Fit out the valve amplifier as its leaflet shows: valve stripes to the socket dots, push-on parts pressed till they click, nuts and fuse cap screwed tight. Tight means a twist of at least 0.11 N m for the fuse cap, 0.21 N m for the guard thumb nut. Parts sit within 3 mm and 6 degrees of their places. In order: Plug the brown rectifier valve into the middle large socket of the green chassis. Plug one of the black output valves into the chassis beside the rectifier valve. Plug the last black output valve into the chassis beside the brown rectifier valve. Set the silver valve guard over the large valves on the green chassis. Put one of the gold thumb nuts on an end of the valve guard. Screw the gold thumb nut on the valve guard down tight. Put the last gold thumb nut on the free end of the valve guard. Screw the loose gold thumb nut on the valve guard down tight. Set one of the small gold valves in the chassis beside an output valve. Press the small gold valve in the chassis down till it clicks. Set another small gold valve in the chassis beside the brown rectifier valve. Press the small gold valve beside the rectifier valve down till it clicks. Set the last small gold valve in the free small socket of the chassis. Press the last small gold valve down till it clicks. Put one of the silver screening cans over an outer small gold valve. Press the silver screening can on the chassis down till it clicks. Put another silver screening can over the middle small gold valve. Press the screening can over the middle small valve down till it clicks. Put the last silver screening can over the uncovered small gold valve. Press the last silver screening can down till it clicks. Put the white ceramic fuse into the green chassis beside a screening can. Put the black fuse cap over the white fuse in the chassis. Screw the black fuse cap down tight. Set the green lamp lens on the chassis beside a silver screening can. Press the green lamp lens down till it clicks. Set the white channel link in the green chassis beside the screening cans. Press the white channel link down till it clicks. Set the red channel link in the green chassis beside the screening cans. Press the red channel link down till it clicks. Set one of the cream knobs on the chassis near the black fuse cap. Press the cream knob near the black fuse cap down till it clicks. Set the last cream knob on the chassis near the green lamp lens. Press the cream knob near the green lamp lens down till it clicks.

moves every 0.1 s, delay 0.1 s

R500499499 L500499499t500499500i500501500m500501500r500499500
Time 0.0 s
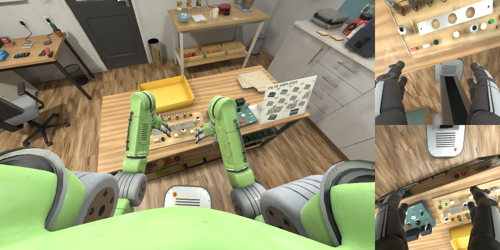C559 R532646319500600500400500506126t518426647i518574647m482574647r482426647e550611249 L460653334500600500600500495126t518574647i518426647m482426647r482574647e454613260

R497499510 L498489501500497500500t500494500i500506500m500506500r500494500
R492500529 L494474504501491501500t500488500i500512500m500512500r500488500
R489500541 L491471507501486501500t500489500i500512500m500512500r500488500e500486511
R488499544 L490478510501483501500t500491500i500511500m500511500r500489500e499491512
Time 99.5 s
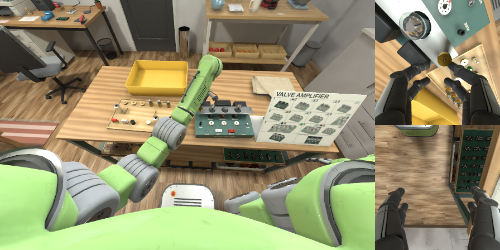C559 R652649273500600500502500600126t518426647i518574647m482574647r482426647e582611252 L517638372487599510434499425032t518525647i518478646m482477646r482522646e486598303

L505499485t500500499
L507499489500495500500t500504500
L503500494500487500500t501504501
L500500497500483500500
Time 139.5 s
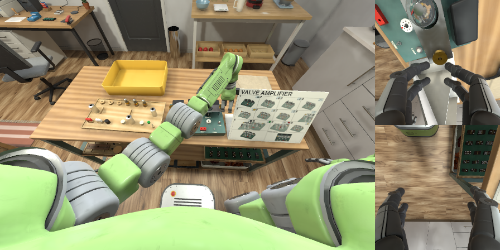C559 R651649272500600500502500600126t518426647i518574647m482574647r482426647e581612253 L560637365521597492535501594027t518520646i518477646m482477647r482522646e499585310

L492499504
L487499499
L484499501t500501500i500505499
L485499506i500506499
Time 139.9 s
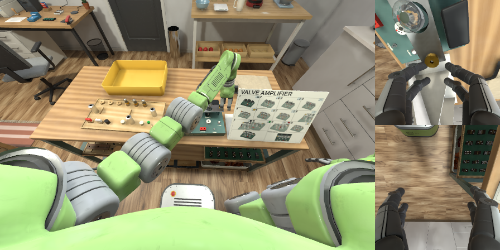C559 R651649272500600500502500600126t518426647i518574647m482574647r482426647e581612252 L558637368521597492534501594033t518522647i518473647m482477647r482522646e498584311

L489499510i500507499
L491499506i500509498
L490499494i500511498
Re501501500 L490499484i500510498e492514486
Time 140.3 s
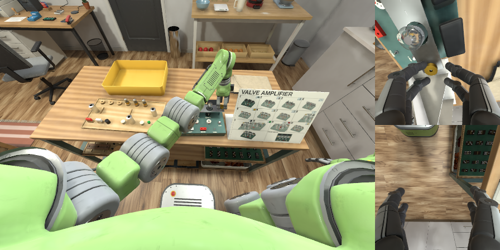C559 R652649273500600500502500600126t518426647i518574647m482574647r482426647e581612252 L554637370521597492534501594034t518523647i518473647m482477647r482522646e497584312

L493499478i500504499
L499499483i500498500
L505500494i500496501
L511500499i500496501
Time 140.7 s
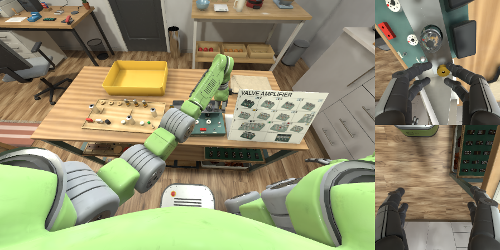C559 R652650272500600500502500600126t518426647i518574647m482574647r482426647e581613252 L552638364521597493534499594028t518525647i518481646m482477647r482522646e494591307

L514500497
L513500492t500497499
L509499487t500496499
L507499491t500494499
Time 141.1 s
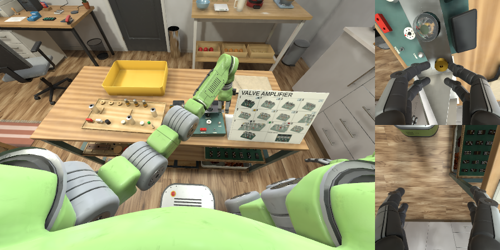C559 R652650272500600500502500600126t518426647i518574647m482574647r482426647e581613252 L557638363521597492534500594033t519527647i518478647m482477647r482522646e497589307

L507500503t500492499
L507500515
L505499520t500498499
L499498515t500502500
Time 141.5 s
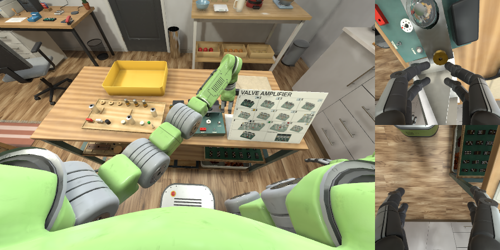C559 R651650273500600500502500600126t518426647i518574647m482574647r482426647e581613253 L560638365521597492535501594027t519521646i518477647m482477647r482522646e499585310

L492498504
L487499499
L484499501i500505499
L485499506
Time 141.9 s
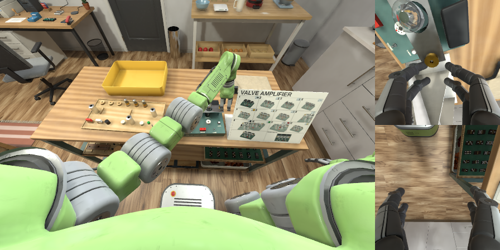C559 R651650272500600500502500600126t518426647i518574647m482574647r482426647e581613252 L558638367521597492534501594033t519522646i518473648m482477647r482522646e498584311

L488499510i500507498
L490499506i500509498
L490499494i500510497
L491499483i500510497
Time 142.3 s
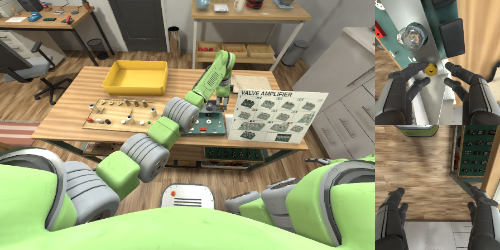C559 R652650273500600500502500600126t518426647i518574647m482574647r482426647e581613252 L554638370521597492534501594033t519522646i518473647m482477647r482522646e497584312

L494499478i500503499
L499499483i500498501
L505499494i500496502
L511500499
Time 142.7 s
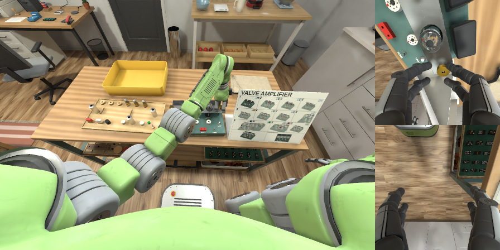C559 R652650272500600500502500600126t518426647i518574647m482574647r482426647e581613252 L552638364521597493534499594028t519525647i518481645m482477647r482522646e494591307

L514500497
L512499492i500499500
L509499487t499496499
L507499491t499494499
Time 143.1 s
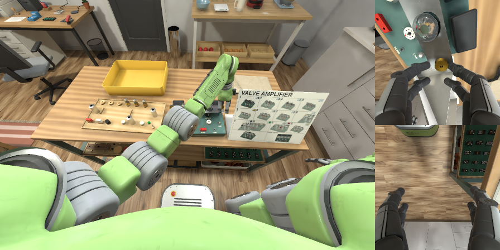C559 R652650272500600500502500600126t518426647i518574647m482574647r482426647e581613252 L556638363521597492534500594033t519527647i518478647m482477647r482522646e497589307

L507500503t499492499
L507500514t499493499
L505499520t500498499
L499499515t500502500
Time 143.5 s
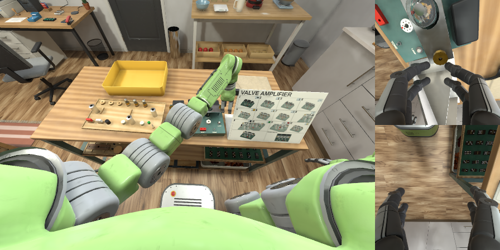C559 R651650273500600500502500600126t518426647i518574647m482574647r482426647e581613253 L560638365521597492535501594027t518521647i518477647m482477647r482522646e499585310

L492498504
L489499498
Li500505499
hold
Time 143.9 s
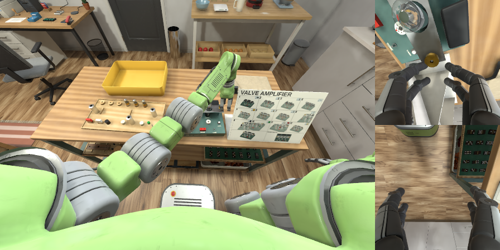C559 R651650272500600500502500600126t518426647i518574647m482574647r482426647e581613252 L559638367521597492534501594033t518522646i518473647m482477647r482522646e498584311

Li500506498
L498499500i500507498
Li500508498
Li500508498
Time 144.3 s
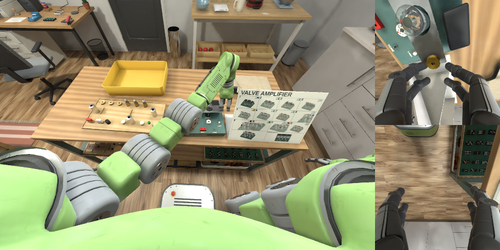C559 R651650273500600500502500600126t518426647i518574647m482574647r482426647e581613252 L559638367521597492534501594033t518522646i518473647m482477647r482522646e498584311

Li500509498
L494498502
L489498504i500509498
L488499508i500510498
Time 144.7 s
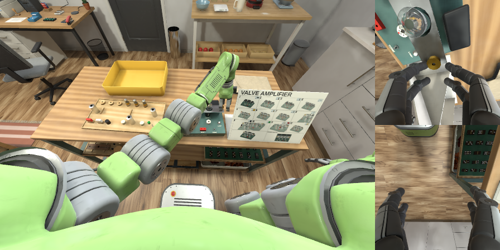C559 R651650273500600500502500600126t518426647i518574647m482574647r482426647e581613253 L557638368521597492534501594033t518522646i518474647m482477647r482522646e498584311

L489499511i500511497
L490499504i500513497
L490499492
L492499482i500511497
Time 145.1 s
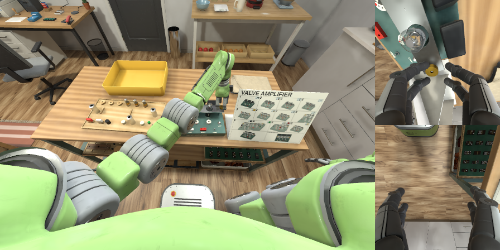C559 R652650273500600500502500600126t518426647i518574647m482574647r482426647e581613252 L554639369521597492534501594028t518522646i518478646m482477647r482522646e496585312

L495498478i500502499
L501498485i500495501
L507499497i500492502
L512500499t500497499
